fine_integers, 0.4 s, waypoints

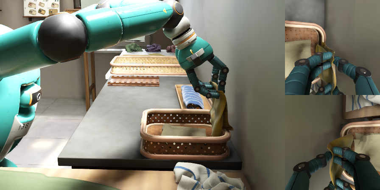R 716 -160 168, 56 -1 -83, -83 0 -56, 0, tips 0 -9 143, 12 9 145, -12 8 145. L 714 -69 167, 56 0 -83, 83 -1 56, 0, tips 0 8 144, 12 -8 145, -12 -9 145. Base. Camera 554 -991 391, -4 96 -27, 100 4 0
71603,-16031,16823,-18791,18879,-5851,0,0,-864,14334,1152,870,14503,-1152,754,14486,71415,-6948,16671,18931,18736,5759,0,0,819,14363,1151,-842,14451,-1152,-874,14547,0,0,0

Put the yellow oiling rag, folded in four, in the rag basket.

71124,-16552,13823,-19086,19220,-5345,0,0,348,13726,1151,-46,14086,-1152,-2,14131,70916,-6970,13671,19264,19063,5263,0,0,-423,13735,1151,24,14081,-1151,110,14110,-1,93,-1
